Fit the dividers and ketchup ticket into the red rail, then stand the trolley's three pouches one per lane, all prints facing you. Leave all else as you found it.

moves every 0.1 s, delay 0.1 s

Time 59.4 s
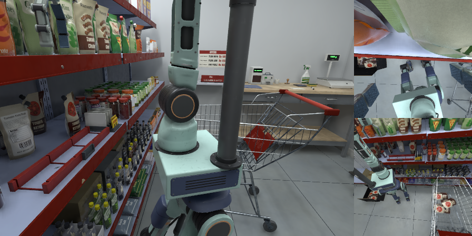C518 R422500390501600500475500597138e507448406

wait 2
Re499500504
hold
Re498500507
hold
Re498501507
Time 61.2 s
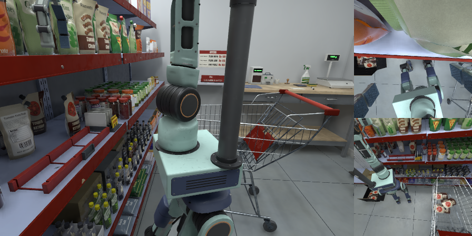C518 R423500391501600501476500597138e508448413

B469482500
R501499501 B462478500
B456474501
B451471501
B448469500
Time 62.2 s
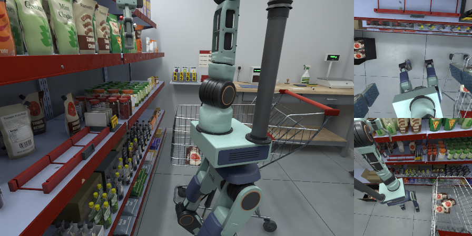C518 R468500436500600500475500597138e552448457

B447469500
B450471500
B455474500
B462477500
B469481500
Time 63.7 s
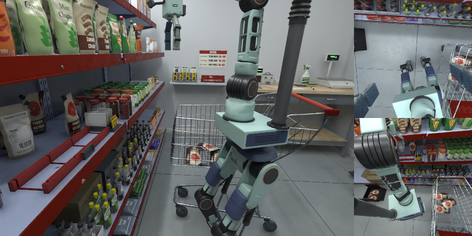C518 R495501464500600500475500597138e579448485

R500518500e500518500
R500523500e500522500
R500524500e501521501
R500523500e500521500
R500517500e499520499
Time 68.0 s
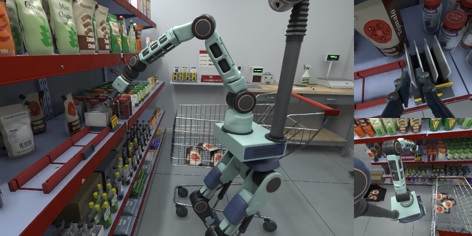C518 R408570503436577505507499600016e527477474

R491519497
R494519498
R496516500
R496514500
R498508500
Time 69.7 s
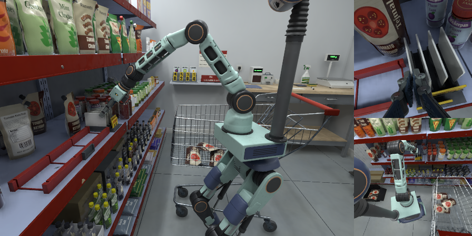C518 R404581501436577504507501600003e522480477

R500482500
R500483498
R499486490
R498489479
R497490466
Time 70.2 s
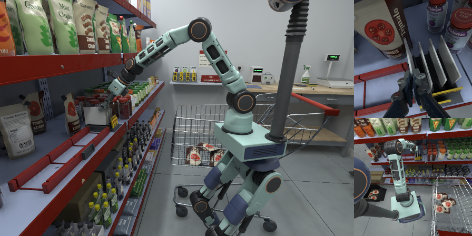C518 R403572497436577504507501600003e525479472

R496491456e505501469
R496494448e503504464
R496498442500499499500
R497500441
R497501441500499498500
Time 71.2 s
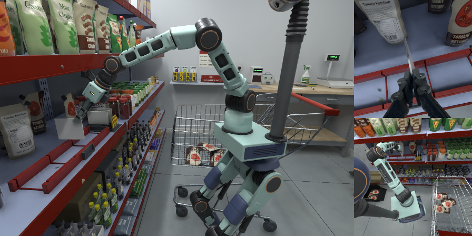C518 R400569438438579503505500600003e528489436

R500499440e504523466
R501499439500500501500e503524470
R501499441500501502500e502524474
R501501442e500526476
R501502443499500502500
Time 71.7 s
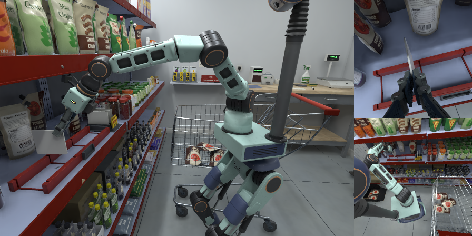C518 R400569402437578504506500600003e528503419

R502503449499500502500
R502503457500500502500
R502503468500500502500
R501502479
R500500490
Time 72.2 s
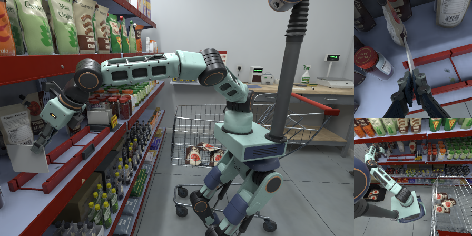C518 R400571381435576505507500600003e527515412

hold
hold
hold
R501500500
R502502499
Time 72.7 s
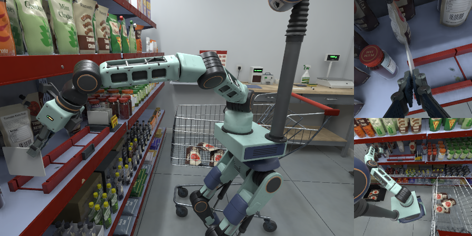C518 R400571380435576504507500600003e526515412

R502503498
R502504498
R503505498
R503505498
R502504498501501499500
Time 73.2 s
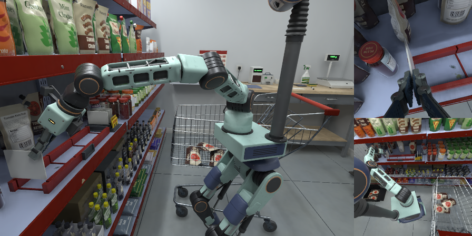C518 R402574379435576504506500600003e528515411

R502504499
R501505499500500500500
R500505500
R500505500
R500506500
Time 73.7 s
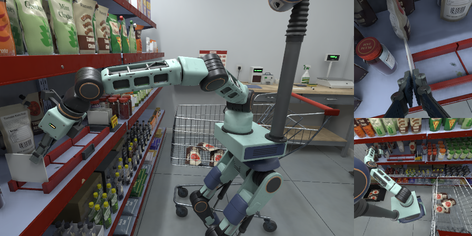C518 R402576378436577505507499600003e528517411

R500506500
R500505500
R500505500
R500506500
R500506500
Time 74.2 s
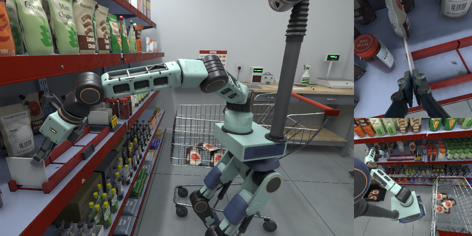C518 R402580378436577505507500600003e528518410

R500505500
R500505500
R500506499
R500506499
hold
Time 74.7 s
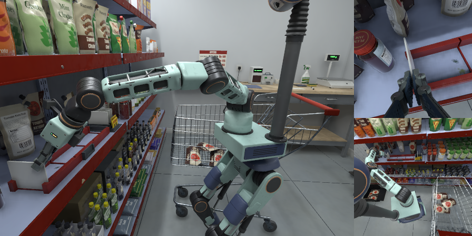C518 R402582378436576505507499600003e528519410

R500500500
hold
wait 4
R500500499500500500510
hold
hold
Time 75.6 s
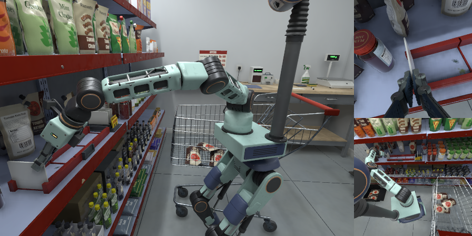C518 R402582378436576505507500600011e528519410

hold
R500496501
R500485501499499500500
R501475508499499499500
R501470522499498498500
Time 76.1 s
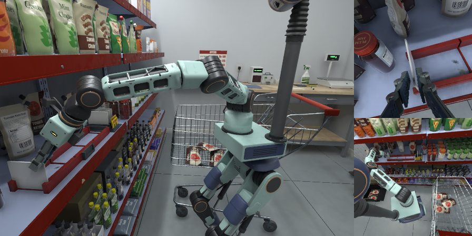C518 R402578379436576504506500600016e528515411

R501474536499498497500
R501484550499499496500
R502494559500500495500
R502500561500500495500
R503502561500500496500
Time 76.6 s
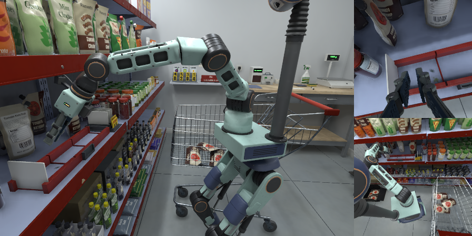C518 R403568403441581501504501600016e530497424

R503503561500500496500e498480524
R503503561501500496500e497483524
R503502561501501497500
R504501562500501497500
R505502561500500497500
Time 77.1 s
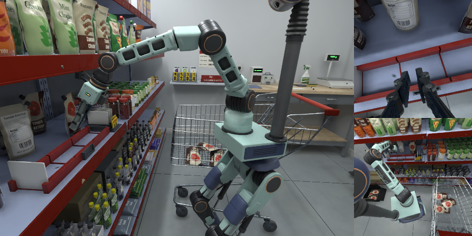C518 R405570437446584502505501600016e528486440

R504502561500500498500
R505502560500501498500
R506502560500501498500
R506503561501501498500e495495525
R506503562e494497524
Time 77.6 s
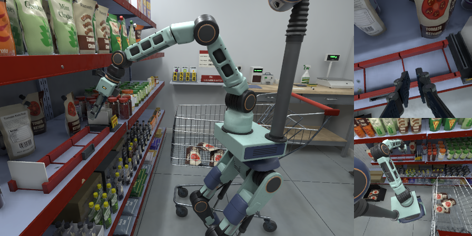C518 R409571474449586502505501600016e526481456

R506503560
R506502558500501500500
R506502551
R505502540
R503501529
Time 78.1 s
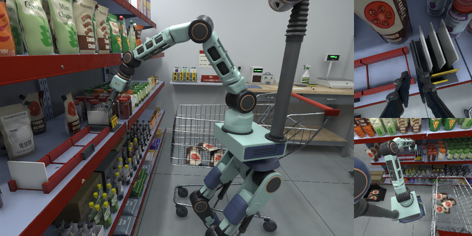C518 R413572503450586502506501600016e524479470

R502501518
R501500508
R500500502
hold
hold
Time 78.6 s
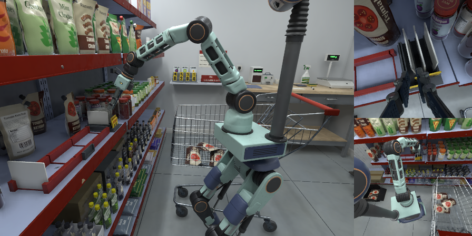C518 R413572508450586502506501600016e524479472

hold
R494506499
R488512499500501500500
R485515499
R485515499
R486513501501500500500
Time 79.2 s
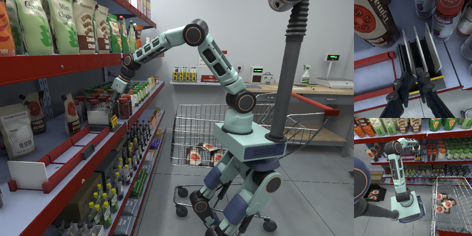C518 R408578508450587503507501600016e517484472

R489511501
R494506500
hold
hold
hold
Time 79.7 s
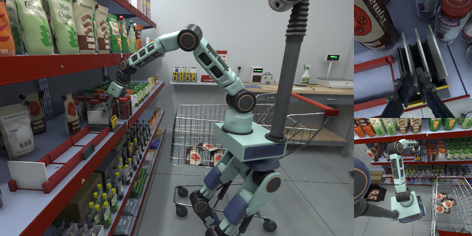C518 R405581508450587503507500600016e514487472

hold
R500500500500500500484
hold
hold
hold
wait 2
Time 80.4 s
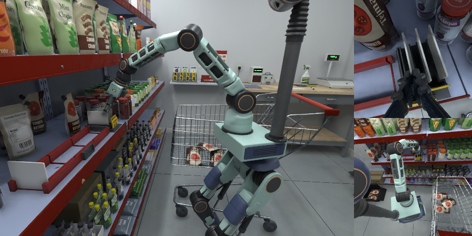C518 R405581508450587503507500600003e514487472

R500498500
R500492500
R500485500
R500482500
R501483499
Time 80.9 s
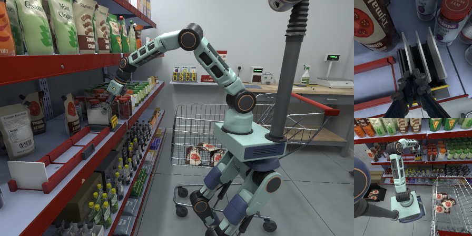C518 R405577508450587503507500600003e516486472

R502489489499500501500
R503496476e508495486
R503499463500500502500
R503499454
R502499448
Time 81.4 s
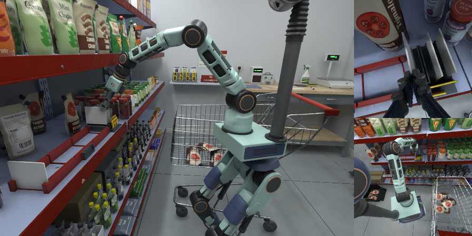C518 R406573496448586503507501600003e521483464

R500499447500500499500
R500500446
R499499447500499499500
R499499446499499499500
R499499447e504510472
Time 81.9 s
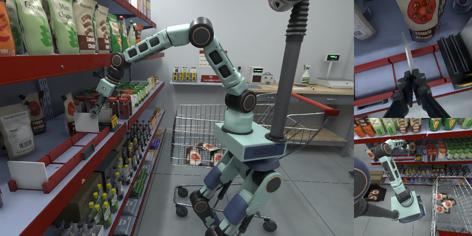C518 R405572466450586503506500600003e524485450

R499498445e504512470
R499498443e503512472
R499498443500500500500
R500499444
R500500448
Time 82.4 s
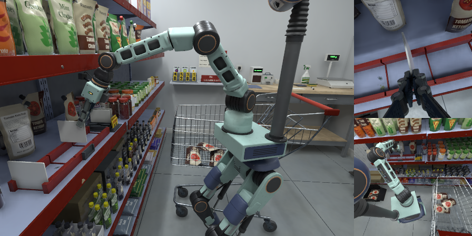C518 R404572435450587503507501600003e525492434

R500501455
R500502466
R501502478
R500501489
hold
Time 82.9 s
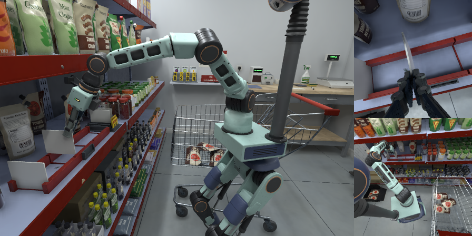C518 R404573416450587503506501600003e525497428

hold
hold
hold
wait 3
R500500501500501500500
hold
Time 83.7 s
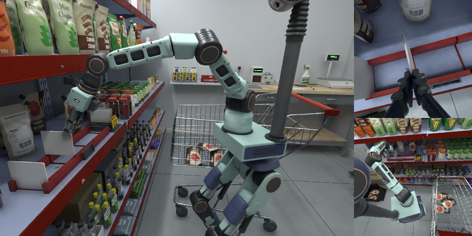C518 R404573416450587503507501600003e525497428

hold
hold
R501501500
R501503500501500500500
R500504500
R500505500
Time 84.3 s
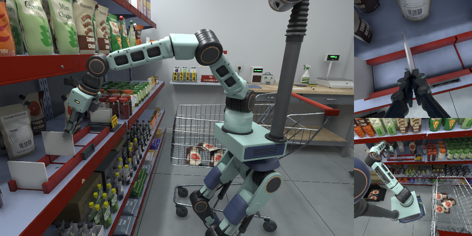C518 R404574416450587504507500600003e525498427

R500506500
R500506500
R500508500
R499500500500500499500
hold
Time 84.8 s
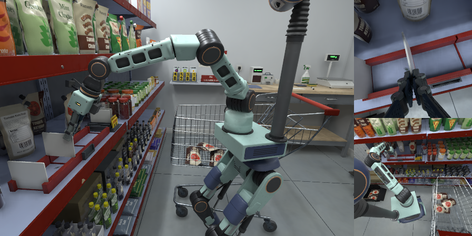C518 R404575416449586503507500600003e526497427

hold
hold
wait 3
R501498500500499499500
hold
R500501500
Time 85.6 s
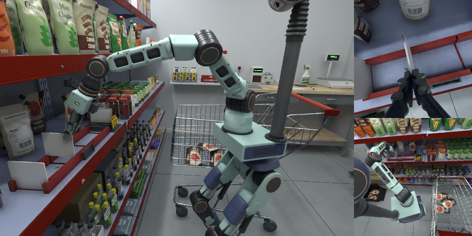C518 R404574416451587503506500600003e525498428

R500504499
R500506499
R500506500
R500505500
R500505500
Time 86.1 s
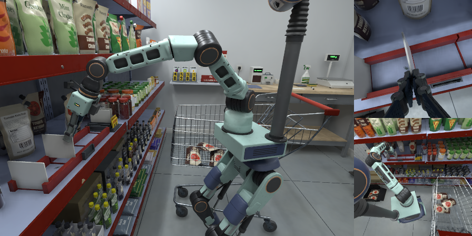C518 R404577416451587503506500600003e525498427

R500505500
R500506500
R500505501
R500505501
R500505500
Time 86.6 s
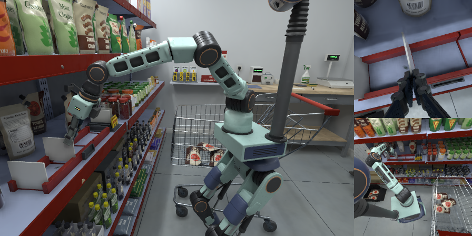C518 R404580416451587503506500600003e524499427

R500506500
R500506500
R500504500
hold
hold
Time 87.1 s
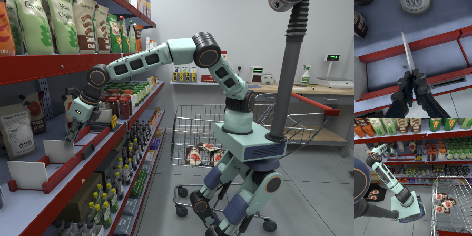C518 R404582416450587503506500600003e524500427

R500502500500500500510
hold
hold
hold
R501496500
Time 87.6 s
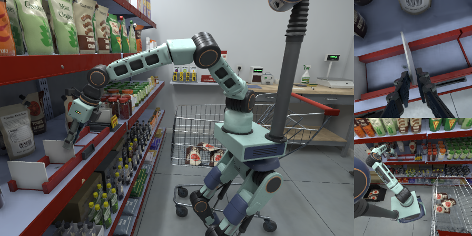C518 R404582416451587503506500600016e524500427

R501486500500499501500
R501475504
R501468515500498501500
R502470530500498500500
R503482546
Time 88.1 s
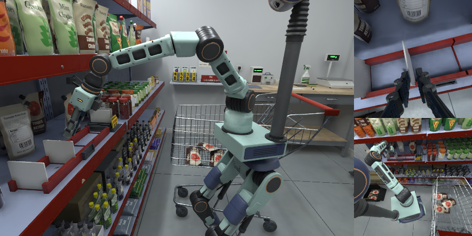C518 R405570423449586502504500600016e527492432

R503493556500499499500
R503501560e499485526
R504504561500500498500e497488525
R504504560e496489526
R504503561
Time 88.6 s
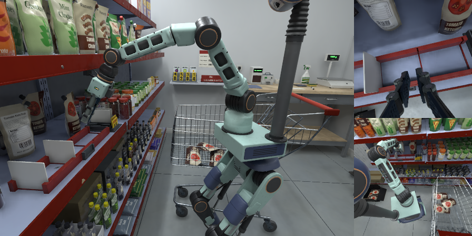C518 R408569455451587501503500600016e527484447

R504502561500501499500
R505502561
R505503560500501500500
R506503560
R506503560501501500500
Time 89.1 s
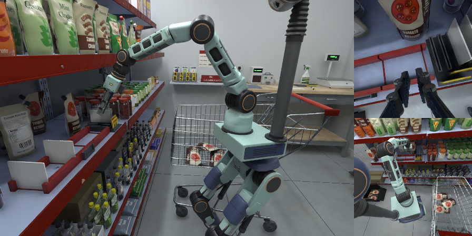C518 R411571492451587501504501600016e525480463

R505504557e494501522
R505503549500501501500e494502519
R504502539500502501500e496501516
R504502529
R502502518
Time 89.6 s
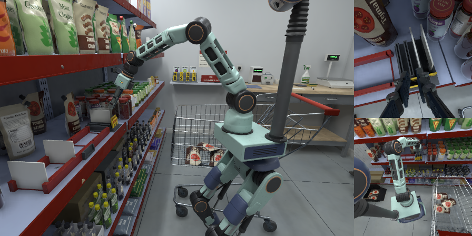C518 R414572514451587502506501600016e522480474

R501501508
hold
hold
hold
R494506500
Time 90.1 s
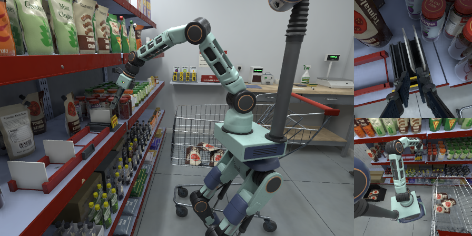C518 R414572516451587503507501600016e522480475

R488512500
R484516500
R484515500
R486513500500500501500
R489511501
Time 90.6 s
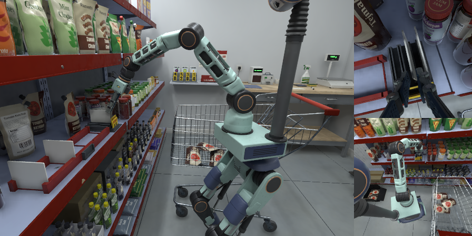C518 R407580516451587503507501600016e514487476

R494506500
hold
hold
hold
R500500500500500500484
hold
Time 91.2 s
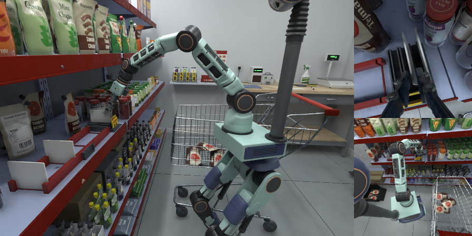C518 R405581516450587503507501600016e513488476

hold
hold
hold
hold
R500498500
